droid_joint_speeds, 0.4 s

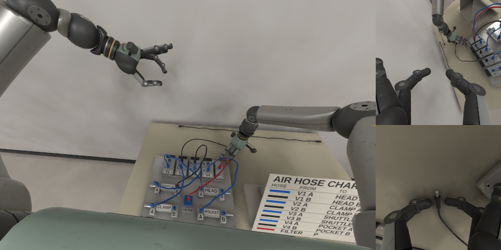R joints 90 32 -126 82 -54 12 5, 539 -234 856, -10 8 -99, -72 68 13, 22, tips 0 -21 129, 23 103 129, 0 19 130, -23 101 131. L joints 93 60 -62 104 -68 30 116, 560 154 1321, 22 -76 -61, -74 28 -61, 30, tips 0 25 145, 23 -103 129, 0 -23 147, -23 -103 129. Torso joints 833. Base. Head 6 49. Camera 133 8 1556, 65 7 -76, 10 -99 0

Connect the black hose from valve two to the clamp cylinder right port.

[-0.02, -0.01, 0.00, -0.02, 0.02, -0.01, -0.01, 0.91, 0.000, 0.012, -0.001, 0.000, 0.000, 0.000, 0.000, -0.015, 0.000, 0.000, 0.000, 0.000, 0.00, 0.00, 0.00, 0.00, 0.00, 0.00, 0.00, 0.76, 0.000, 0.000, 0.000, 0.000, 0.000, 0.000, 0.000, 0.000, 0.000, 0.000, 0.000, 0.000, 0.000, 0.000, 0.000, 0.000, 0.00, 0.00]
